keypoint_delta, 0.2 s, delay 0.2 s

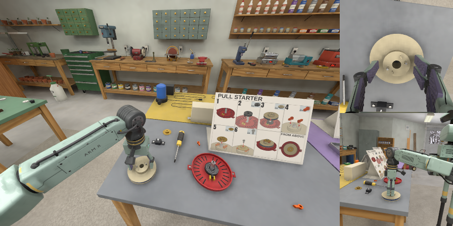R -122 468 308, 0 100 0, -100 0 7, 74. Base. Camera 511, 0 55 83, 100 0 0

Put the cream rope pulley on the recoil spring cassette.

R500507500476500501524500498 B500500500
